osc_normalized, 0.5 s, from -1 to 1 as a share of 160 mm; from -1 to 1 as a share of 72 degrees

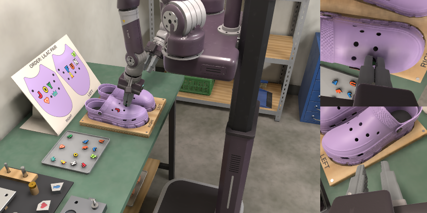R 329 -183 141, 28 65 -70, 94 -33 7, 24. L 320 71 119, 24 -2 -97, -97 -3 -24, 6. Base. Camera -174 1099 903, 26 -77 -58, -95 -31 -1

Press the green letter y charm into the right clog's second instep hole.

[0.000, 0.000, 0.000, 0.000, 0.000, 0.000, 0.49, 0.004, 0.002, -0.035, 0.000, 0.000, 0.000, 0.83, 0.000, 0.000, 0.000]
